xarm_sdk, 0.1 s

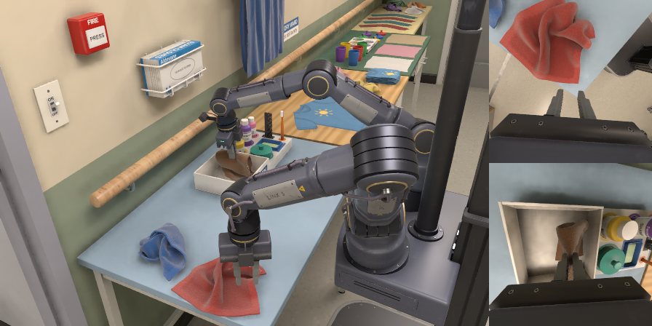R 633 -65 108, 5 -24 -97, 20 -95 24, 8. L 275 414 112, 0 0 -100, -82 -58 0, 27. Base. Camera -128 1002 830, 48 -72 -50, -84 -53 -4
right.set_servo_cartesian([632.9, -64.9, 108.3, 165.9, 0.0, 11.7])
right.set_gripper_position(61)
left.set_servo_cartesian([274.9, 414.0, 111.7, 179.9, -0.1, -54.7])
left.set_gripper_position(212)
base.move(0.0, 0.0, 0.0)

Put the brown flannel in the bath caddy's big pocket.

right.set_servo_cartesian([631.5, -50.3, 97.1, 166.6, -0.2, 10.7])
right.set_gripper_position(34)
left.set_servo_cartesian([274.8, 414.0, 111.7, 179.8, -0.1, -54.7])
